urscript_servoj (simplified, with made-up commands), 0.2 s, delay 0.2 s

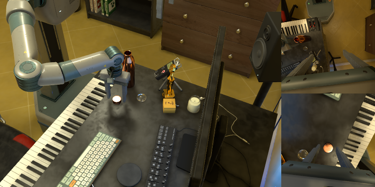R joints 77 49 -86 107 80 -87 -43, 580 -281 32, 0 0 -100, -98 -17 0, 68. L joints 116 16 -97 73 113 -98 57, 662 59 358, 0 0 -100, 0 100 0, 128. Torso joints 639. Camera 1095 -1058 1087, -30 60 -74, 89 46 1
right: servoj([1.3449, 0.8617, -1.4961, 1.8602, 1.3969, -1.5219, -0.7486])
right: rq_move(120)
left: servoj([2.0192, 0.2707, -1.6855, 1.2665, 1.9783, -1.7074, 1.0002])
left: rq_move(0)
set_torso([0.639])

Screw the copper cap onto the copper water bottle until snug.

right: servoj([1.3293, 0.8604, -1.4988, 1.8460, 1.3920, -1.5040, -0.7608])
right: rq_move(198)
